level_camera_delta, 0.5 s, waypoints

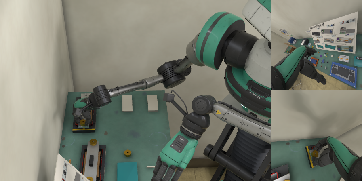R -207 1128 1065, -2 100 -1, -74 0 67, 22, tips 14 28 125, 25 65 126, 7 66 125, -10 42 56, -22 41 51. L 97 870 631, 0 100 0, 68 0 73, 96, tips 15 12 123, 21 -106 124, 4 -106 125, -13 -107 122, -28 -104 102. Base. Camera 1183, 0 67 74, 100 -1 0

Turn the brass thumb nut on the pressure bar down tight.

R502501500502392500506t501498500i500503500m500504500r500499500l500500501 L500500501 B500500500
